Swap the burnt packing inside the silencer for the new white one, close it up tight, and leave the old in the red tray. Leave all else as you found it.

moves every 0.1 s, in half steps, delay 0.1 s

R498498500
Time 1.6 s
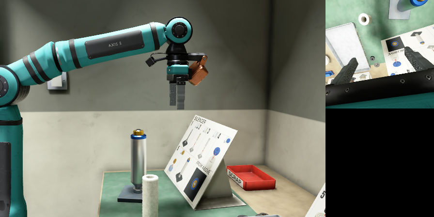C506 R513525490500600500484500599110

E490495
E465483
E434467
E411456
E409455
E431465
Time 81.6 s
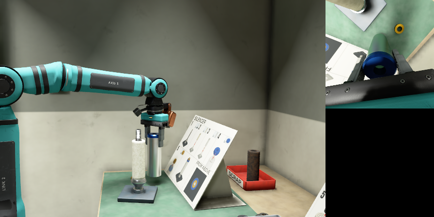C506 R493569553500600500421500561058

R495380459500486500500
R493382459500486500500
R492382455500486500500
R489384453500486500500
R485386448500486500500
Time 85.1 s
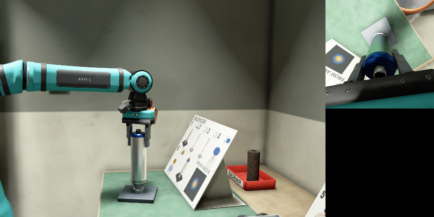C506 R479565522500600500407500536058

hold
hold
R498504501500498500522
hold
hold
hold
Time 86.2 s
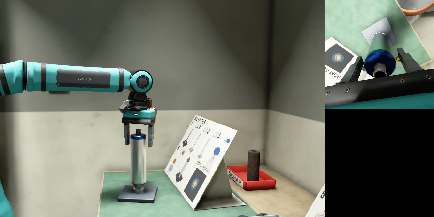C506 R480563522500600500405500531080

R497422505500472500500
R497456513500480500497
R494496538500478500500
R493526564500472500496
R492552589500464500500
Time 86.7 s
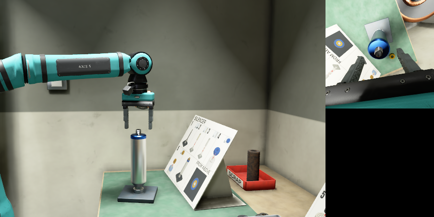C506 R479549525500600500401500511077

R492568599500458500500
R493580598500456500500
R493586594502456500495
R493594586502456500500
R492600580502456500500
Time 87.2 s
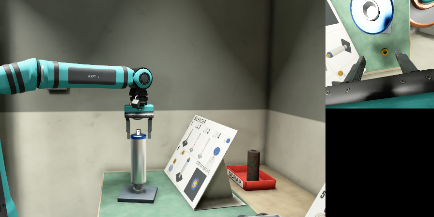C506 R478564545500600499402500481070

R490608568502454501500
R487612555502454501495
R478616543502454501500
R470614532502458501500
R472600523500464500500
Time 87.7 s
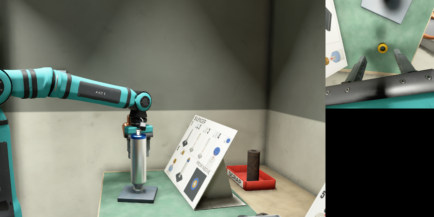C506 R476588560500600499415499448065

R482576512501472498500
R493544505501482498500
hold
R499502499
hold
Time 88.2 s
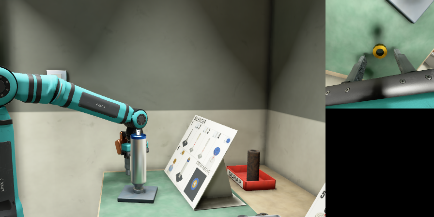C506 R472604563500600500427500432065

hold
R499512499501500501487
R497528497500500500482
R497538497
R499534499
R499520499
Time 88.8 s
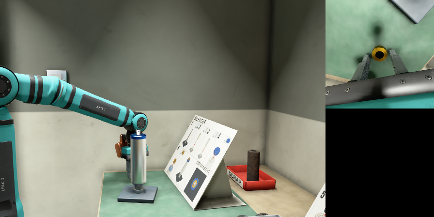C506 R472608563500600500427500432047

hold
hold
R499498499501500501460
R499498499501500501460
R500498497500500500460
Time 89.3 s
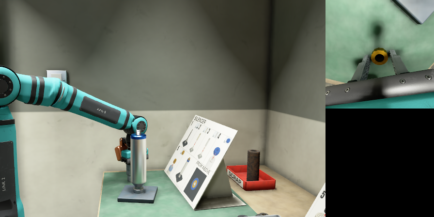C506 R472611563500600500427500432045

R500498497500500500490
R499498499500500500490
R499498499500500500490
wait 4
R500478497500494500500
R500454494500486500500
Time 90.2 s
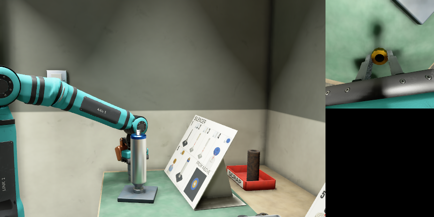C506 R472611563500600500427500432035

R501420487501476499500
R503398477500468500500
R505380470500462500500
R507374465500458500500
R507374460500458500500
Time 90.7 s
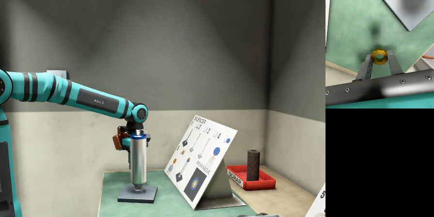C506 R473595560500600500440500420035

R508374454500458500500
R511378450500458500500
R512380446500456500500
R512386437497456499500
R510390427497458499500
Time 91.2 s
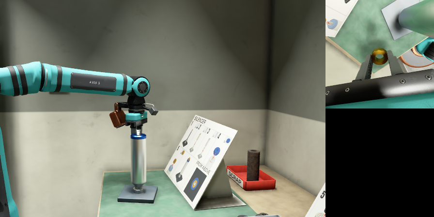C506 R475568550500600501470501405035

R513402417498458499500
R512414407500458500500
R511436398500460500500
R510458402498464500500
R506486426498474500500
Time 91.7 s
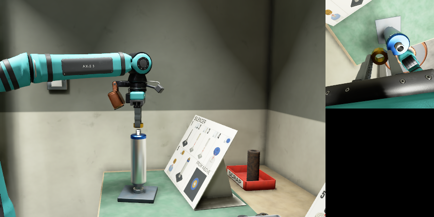C506 R478547532500600501502501400035

R503506456498482500500
R500512482
hold
hold
hold
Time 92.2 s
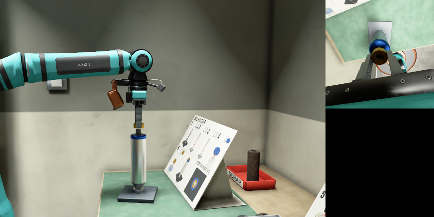C506 R479547522499600500516501401035

R496504499
R494510499
R494516499
R496518499
R498520500
R498522500
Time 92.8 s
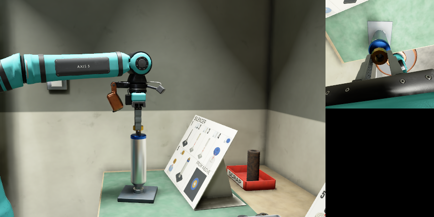C506 R479549522500600501515501401035

hold
hold
R496504499
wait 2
R496504499500546500500
R496504499500592500500
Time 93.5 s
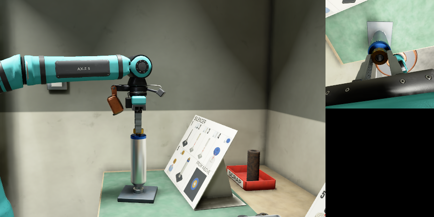C506 R479551522500600500515500401035

R496504498500628500500
R496504498500634500500
R497504497500636500500
R496504497500636500500
R495504497500636500500
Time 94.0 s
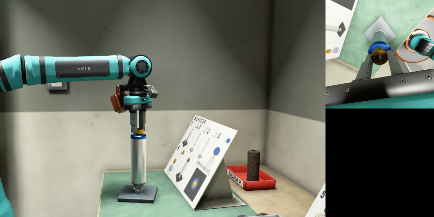C506 R479551522500600500437500423035

R495504496499636502500
R496504495499636502500
R495504496499636502500
R494504496500636502500
R493504497500636502500
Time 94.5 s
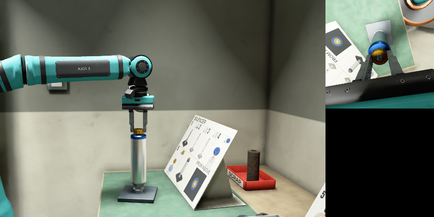C506 R479552522500600500401500515035

R494504496501636502500
R493504497501636502500
R493504496501636501500
R492504497501636503500
R493504497501636503500
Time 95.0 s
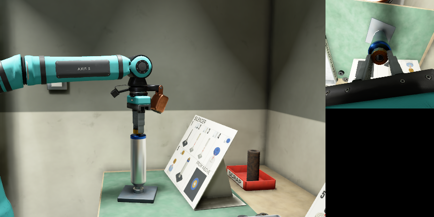C506 R480552522501600500462500593035

R494504497502636502500
R494504498500638502500
R494504499500638502500
R495504498501636502500
R494504499501636502500
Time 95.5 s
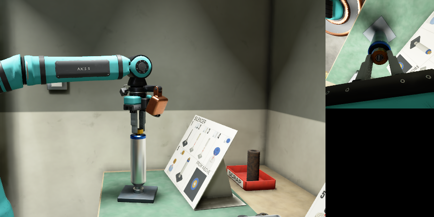C506 R479552522500600500561500579035

R496504499502636501500
R496504500502636501500
R494504500501636502500
R494504499500636502500
R494504501500636502500
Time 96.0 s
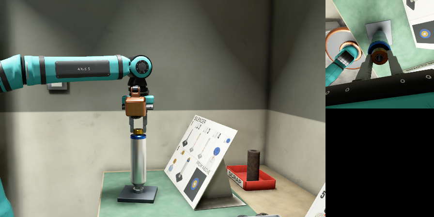C506 R479552522500600500599500488035

R496504499500628500500
R496504500500590500500
hold
hold
hold
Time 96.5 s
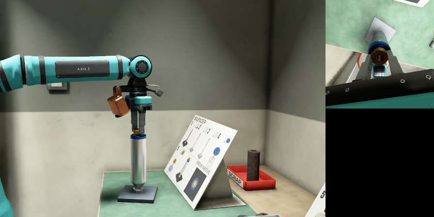C506 R479552522500600500561500420035

R496504499500502500500
hold
hold
R496504499500500500510
hold
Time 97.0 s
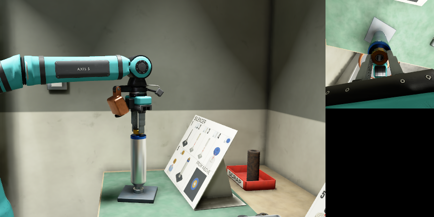C506 R479552522500600500560500420035

hold
hold
R500498500500494500500
R500498500500456500500
R498498499500414500500
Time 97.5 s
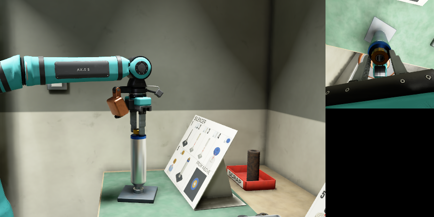C506 R479553522500600500561500421045

R498498499500384500500
R497496500500374500500
R498496501500372500500
R498498501500372500500
R498498498500372500500
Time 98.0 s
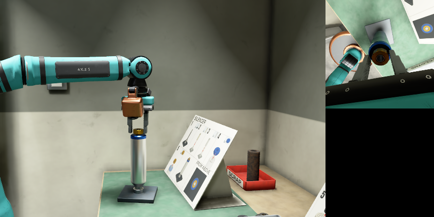C506 R479552522500600500600500497045

R498498498502374500500
R496496499502372499500
R498498499501372498500
R497498500501372498500
R499498498500374500500
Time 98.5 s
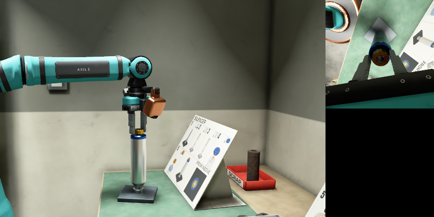C506 R479552522500600500558500582045

R497498499500374500500
R497496499499372498500
R498496500502372498500
R498496500502372500500
R499498498502374501500
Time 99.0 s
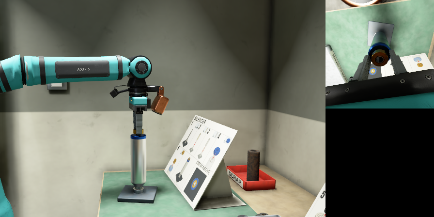C506 R479552522500600500464500593045

R498498499500374500500
R498498499500374500500
R497498500500372500500
R499498498500372500500
R497498499502372499500
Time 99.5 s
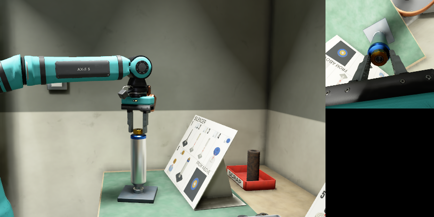C506 R479552522500600500403500522045

R498496498502372500500
R498498500500372500500
R498498499500372500500
R498498499500374500500
R498496499500374500500
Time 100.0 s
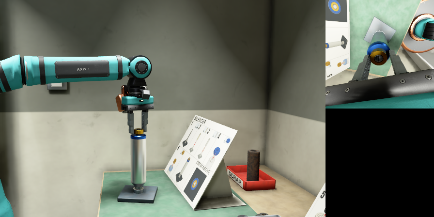C506 R479552522500600500428500431045

R499496498500380500500
R498498501500416500500
R498498501500458500500
hold
R498498498500500500460
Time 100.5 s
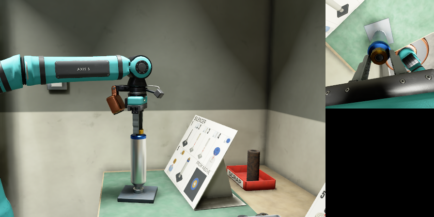C506 R479552522500600500485500401045

R498498498500500500460
R498498498500500500465
hold
R498498498500508500500
R498498498500544500500
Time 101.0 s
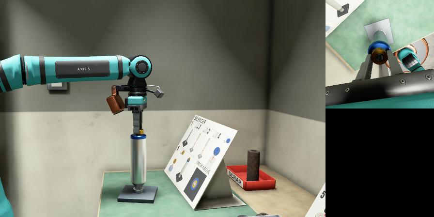C506 R479552522500600500486500401035

R498498498500586500500
R498498498500618500500
R499498496500628500500
R498498497500630500500
R496498496499628501500
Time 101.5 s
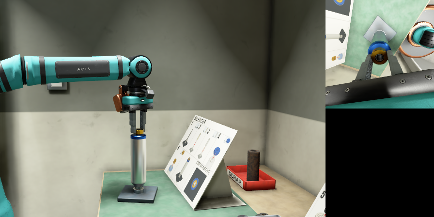C506 R479552523500600501425500434035

R496498495499628502500
R495498496499628502500
R495498495500630502500
R494498496500630502500
R493498495500630502500
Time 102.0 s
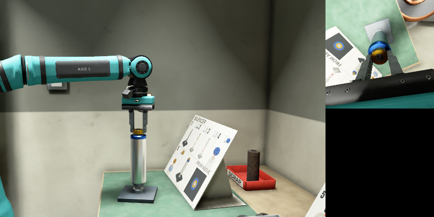C506 R480552523500600500403500525035

R493500494501630502500
R492500495499630503500
R493500496500628503500
R492500497500628503500
R493500497501628503500
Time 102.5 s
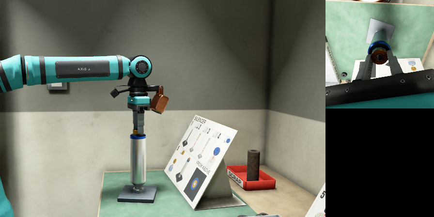C506 R480552522501600500467500595034

R495500497501630502500
R494500496502630502500
R495500497500630502500
R495500498501628502500
R493500497501628502500
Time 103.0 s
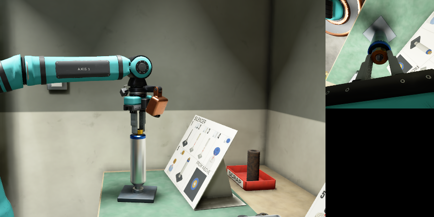C506 R479552522500600500561500579035

R494500497501628501500
R494498498502630501500
R496498500502630501500
R496498499500630500500
R496498500500628500500
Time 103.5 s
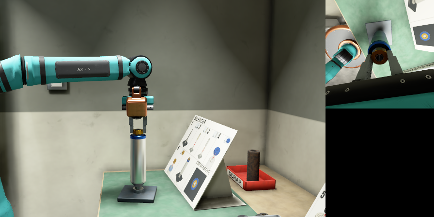C506 R479552522500600500600500494035

R498498498500628500500
R497498499500620500500
R499498498500584500500
R499498499500542500500
hold
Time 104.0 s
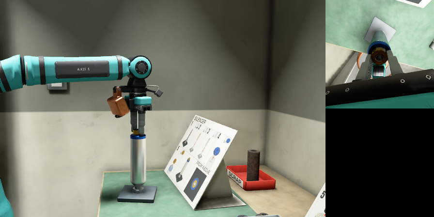C506 R479552522500600500561500421035

hold
hold
R500498497500500500510
hold
hold
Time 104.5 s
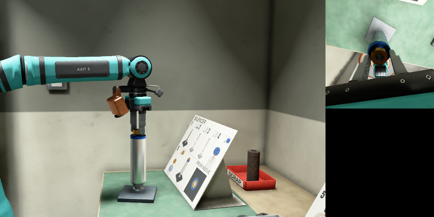C506 R479552522500600500559500419045

R497498500
R497498500500476500500
R497498500500434500500
R498498499500396500500
R499498499501376499500
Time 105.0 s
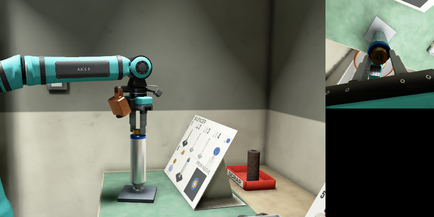C506 R479552522499600500576500435045

R499498498502372499500
R497498499502372499500
R498498500500372500500
R498498500500372498500
R498498500500372498500
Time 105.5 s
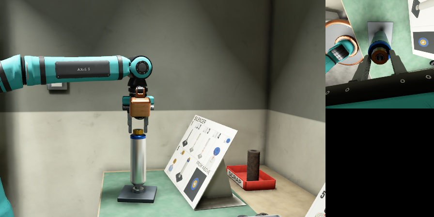C506 R479552522499600500596501526045

R496498499501374498500
R498498499500374500500
R499498499500374500500
R499498498500372500500
R497498499502372499500
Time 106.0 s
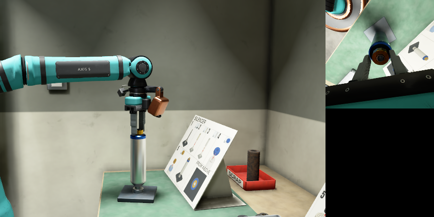C506 R479552522499600500532500595045

R498498499502372500500
R498498500502372500500
R498498500500372498500
R498498499501374498500
R498498499501374498500
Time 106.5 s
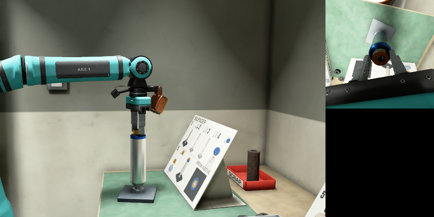C506 R479552522500600500439500579045

R499498499501374501500
R497498500500372500500
R497498499500372500500
R498498499500372500500
R498498500500372500500
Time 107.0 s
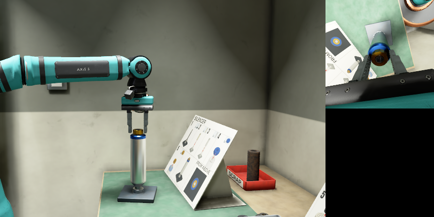C506 R479552522500600500400500493045

R500498500500372500500
R498498499500374500500
R498498499500374500500
R497498500500374500500
R497498500500396500500
